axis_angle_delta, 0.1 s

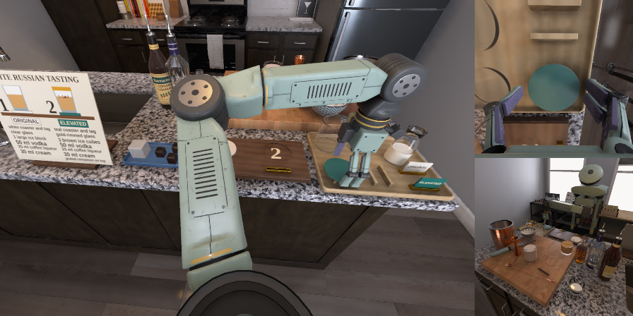R 616 -251 38, 0 0 -100, -100 0 0, 104. Base. Head 5 45. Camera 237 7 427, 71 6 -71, 9 -100 0

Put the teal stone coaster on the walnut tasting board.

position: 0.0 0.0 -0.3; rotation: -0.62 -0.79 0.05 0.2
base: 0.0 0.0 0.0
